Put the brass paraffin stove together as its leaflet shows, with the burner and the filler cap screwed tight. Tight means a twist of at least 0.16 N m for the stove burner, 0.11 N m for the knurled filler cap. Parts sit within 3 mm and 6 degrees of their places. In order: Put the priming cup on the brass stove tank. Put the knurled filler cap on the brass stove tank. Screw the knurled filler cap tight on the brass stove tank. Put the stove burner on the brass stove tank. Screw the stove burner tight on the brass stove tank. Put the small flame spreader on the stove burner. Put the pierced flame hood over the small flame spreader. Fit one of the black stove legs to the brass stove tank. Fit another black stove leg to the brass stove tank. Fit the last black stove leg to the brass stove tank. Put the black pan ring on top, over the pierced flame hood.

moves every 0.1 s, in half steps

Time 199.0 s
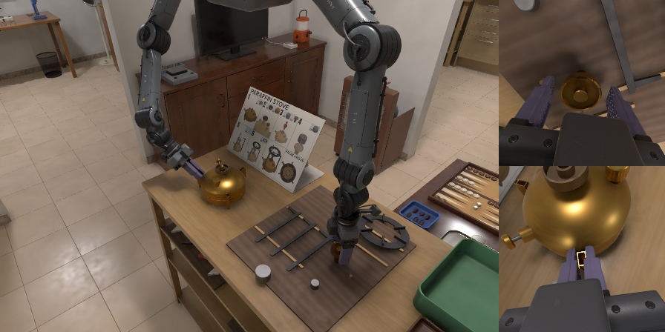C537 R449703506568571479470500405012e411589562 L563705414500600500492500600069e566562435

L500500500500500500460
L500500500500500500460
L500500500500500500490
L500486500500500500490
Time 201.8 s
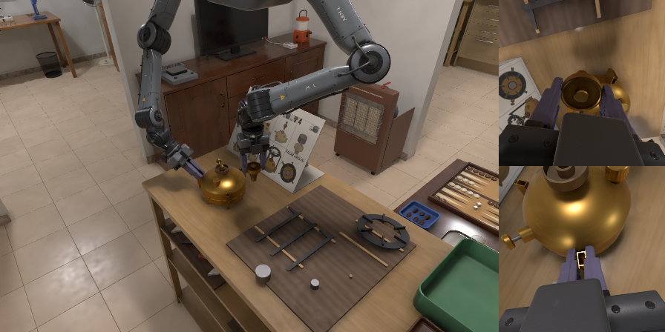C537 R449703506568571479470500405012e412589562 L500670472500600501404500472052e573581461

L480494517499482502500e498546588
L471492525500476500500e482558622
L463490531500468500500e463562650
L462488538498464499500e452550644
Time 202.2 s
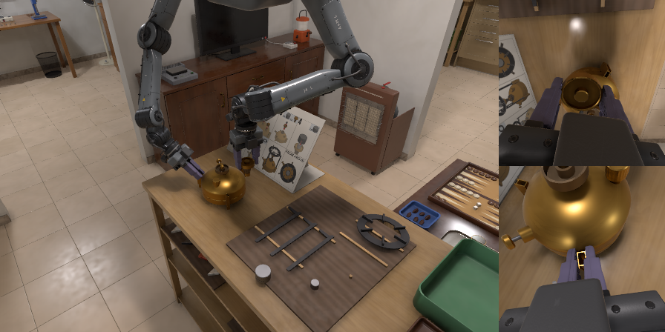C537 R449703506568571479470500405012e412589562 L493669478499600501412500453052e570593488

L456486541498460499500e451532621
L439484553500448500500e457516595
L425486565500440500500e478506544
L429500563500452500500e497506479
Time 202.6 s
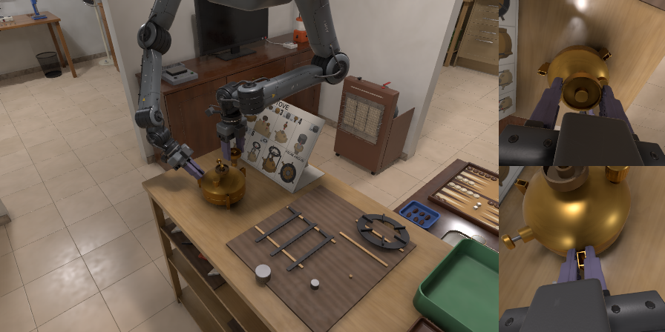C537 R449703506568571479470500405012e412589562 L481666490500600501436501423052e561598509

L440514551499470502500e496506444
L457520537499484502500e489508448
L472518526499492502500e489506464
L487510512500496503500e494502482
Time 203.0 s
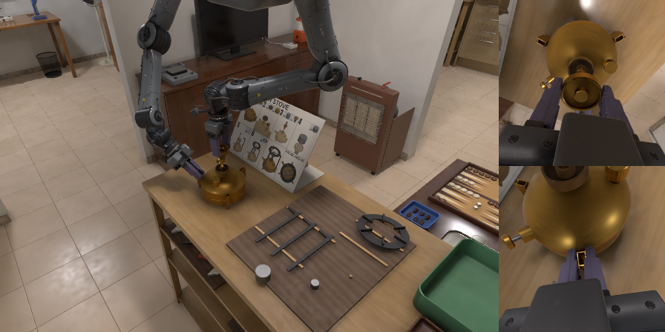C537 R449703506568571479470500405012e412589562 L472669498501600500448500414052e558600499

Le500500494
L500500500500500500500
hold
hold
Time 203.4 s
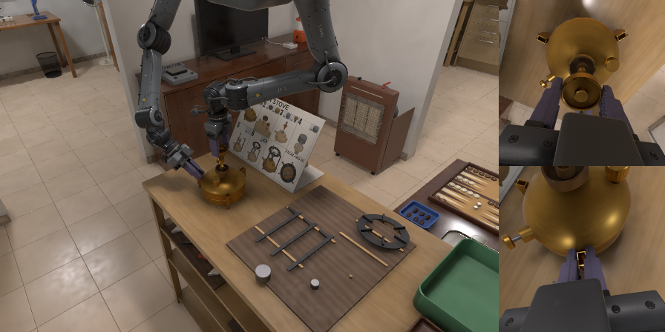C537 R449703506568571479470500405012e412589562 L471670499500600500449500414052e558600499

hold
L498502499
L498506499
L498508499
L499508502499500502500
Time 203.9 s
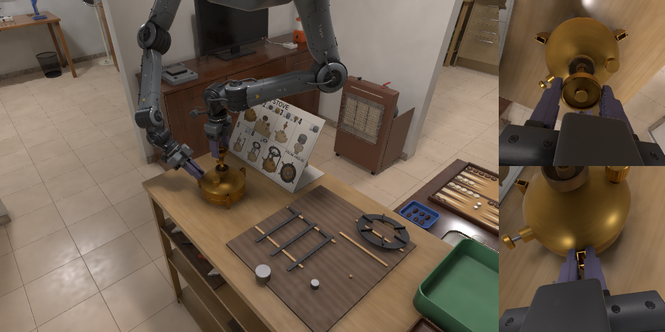C537 R449703506568571479470500405012e412589562 L471672499500600500449500414052e558600498

L499508502
L500508500e504498498
L500510500e502498504
L502510501e501500498
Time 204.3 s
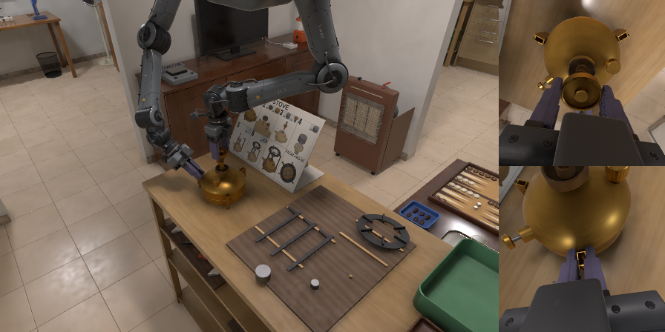C537 R449703506568571479470500405012e412589562 L471674499499600500449500414052e558600496

L498506499e500500497
hold
hold
L498502499500506500500
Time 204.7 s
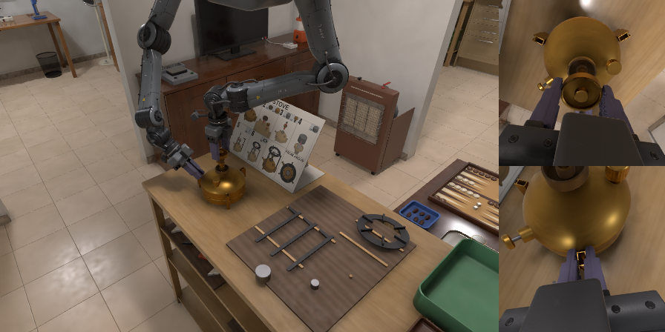C537 R449703506568571479470500405012e412589562 L471674499499600500449500414052e559599496

L498504499500542500500
L498504499500582500500e495502496
L498504499500598500500
L498504499500600500500
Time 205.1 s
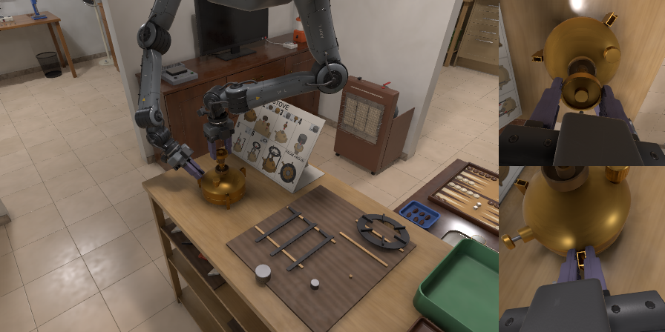C537 R449703506568571479470500405012e412589562 L471674499500600500414500450052e558600496

L498504499497600500500
L498504496497602500500
L498504496500602500500
L497504497500600500500
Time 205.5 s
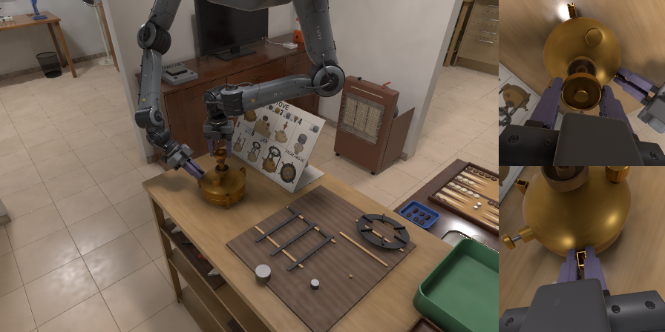C537 R449703506568571479470500405012e412589562 L471674499500600500403500525052e554601491

L497504497499600502500e469502450
L497504497499600502500
L497504497499600502500
L497502497499600502500e462490428
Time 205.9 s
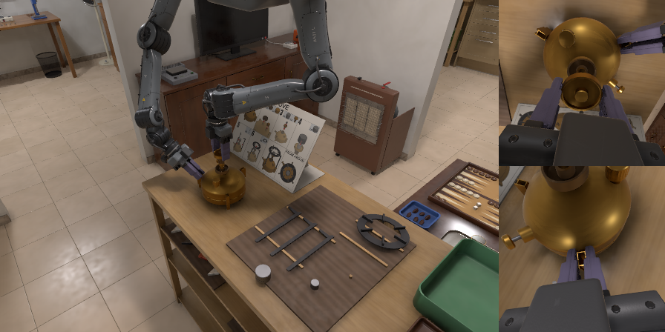C537 R449703506568571479470500405012e412589562 L471674499499600500447500585052e548601481

L497502497498602499500
L497502497497602500500
L497502497499600502500
L495502496499600502500e457476431
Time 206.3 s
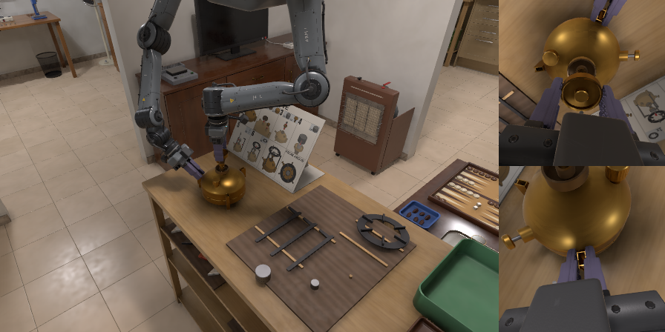C537 R449703506568571479470500405012e412589562 L471674499500600500522500598052e540598467

L497502497497600500500
L497502497497600500500
L496502499499602502500
L496502499499602502500e463474457
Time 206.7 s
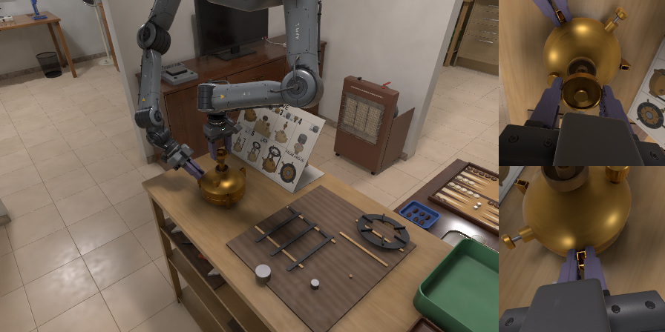C537 R449703506568571479470500405012e412589562 L471674499500600500584500554052e532593455

L496502499499600502500
L496502499499600502500
L496502499499600502500
L496502499499600502500
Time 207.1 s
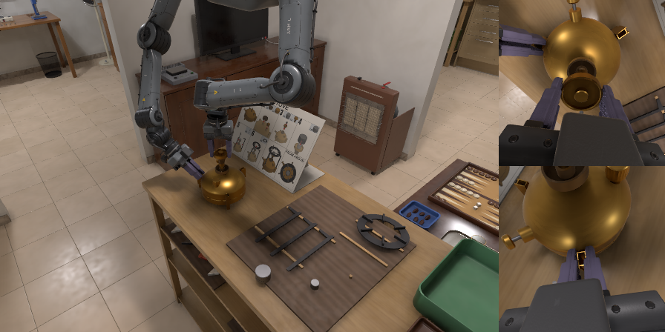C537 R449703506568571479470500405012e412589562 L471674499500600500598500481052e524588448

L496504499499602502500
L497504500499600502500
L497504500499600502500e476482482
L497504500499602502500
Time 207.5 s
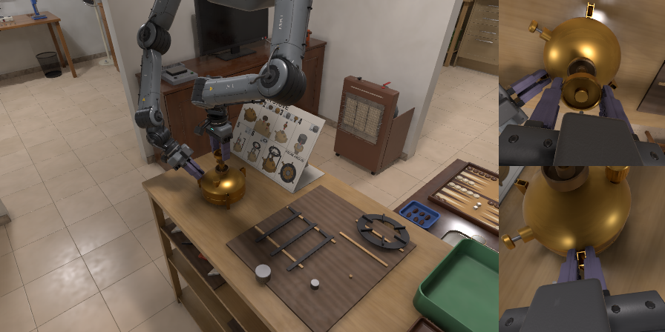C537 R449703506568571479470500405012e412589562 L471674499500600500557500418052e518584444

L497504500499600502500
L498504499500600500500
L498504499500602500500
L498504499500602500500
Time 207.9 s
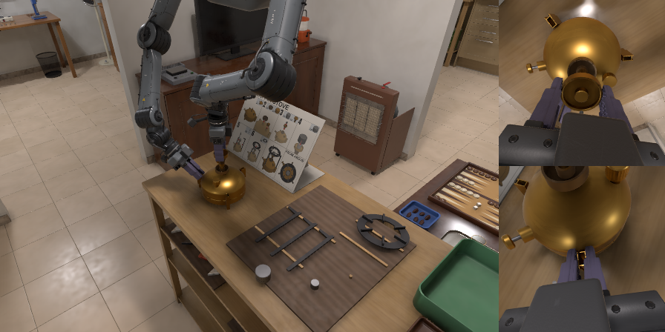C537 R449703506568571479470500405012e412589562 L471675499500600500483500401052e510578440

L498504499499600502500
L498504499499592502500
L498502499500558500500
hold
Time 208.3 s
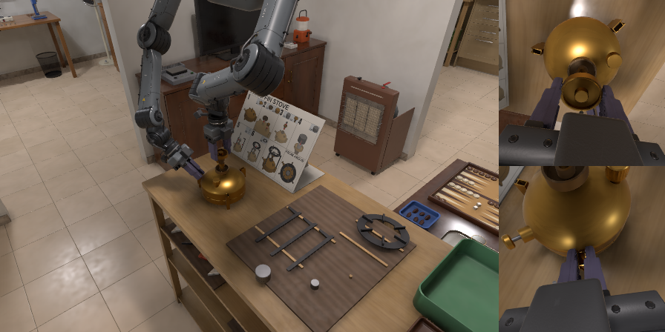C537 R449703506568571479470500405012e412589562 L471675499500600500429500430052e504574438

hold
hold
L500500500
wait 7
L500500500500500500514
L500500500500500500508
hold
hold
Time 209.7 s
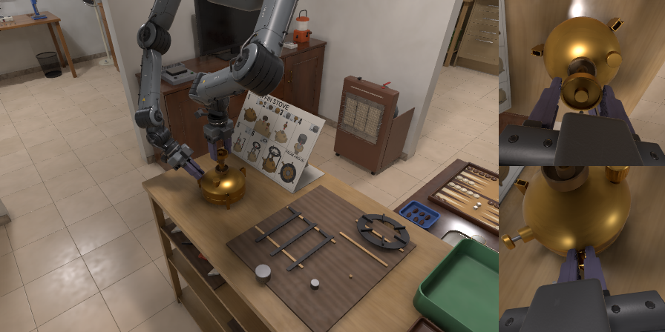C537 R449703506568571479470500405012e412589562 L471675499500600500428500431060e504574438

hold
hold
L500500500500490500500
L498502499500454500500
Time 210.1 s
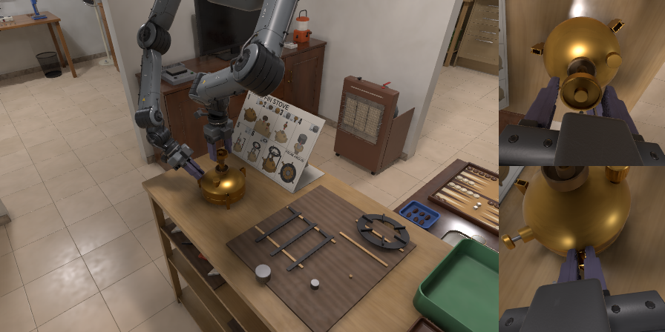C537 R449703506568571479470500405012e412589562 L471674499500600500430500429060e504574438

L498504499500418500500
L500502500500404500500
L500502500500400500500
L499502502500400500500
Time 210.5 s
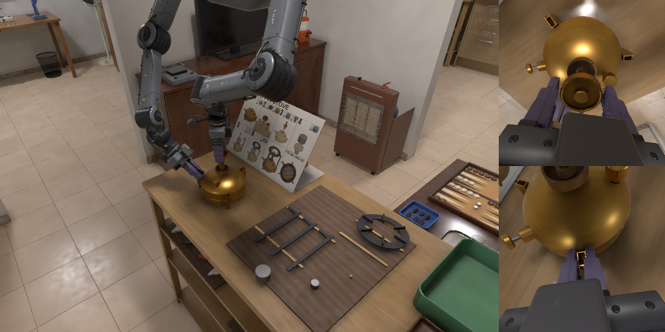C537 R449703506568571479470500405012e412589562 L471675499500600500502500400060e512579440

L498500499500400500500
L498500499500400500500
L500500500500400500500
L499500502500400500500
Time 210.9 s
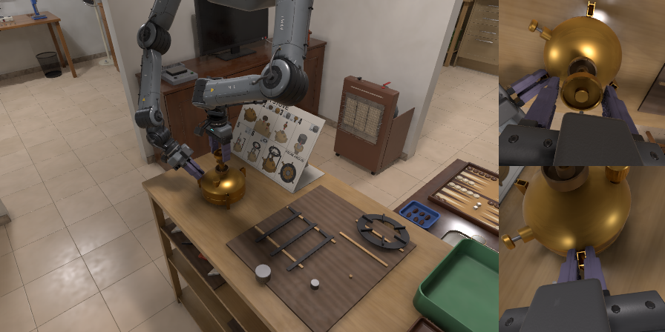C537 R449703506568571479470500405012e412589562 L471675499500600500572500430060e519585444

L500500500500402500500
L500500500500402500500
L500500500500400500500
L499500502500400500500
